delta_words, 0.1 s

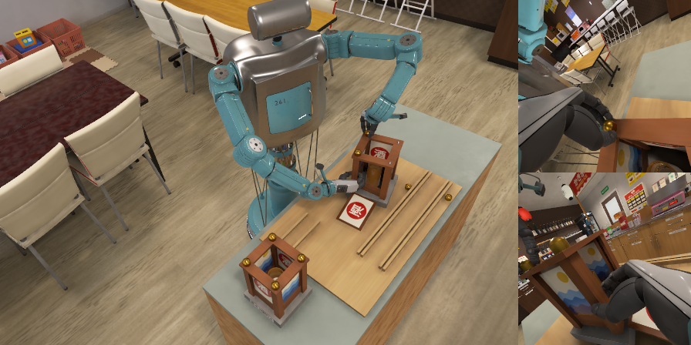R 269 1169 1055, 45 34 83, 88 1 -48, 18, tips 16 29 124, 21 62 125, 5 63 126. L 329 1047 1167, 0 100 0, 19 0 -98, 18, tips 15 -31 124, 24 -64 125, 6 -64 125. Base. Camera 2101, -7 73 68, 100 10 0

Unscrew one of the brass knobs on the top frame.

R up 1 close 15t503520493i499486495m500493497 L right 1 up 1 away 1 ccw 28 close 15t502486496i499509497m500508497 B500500500
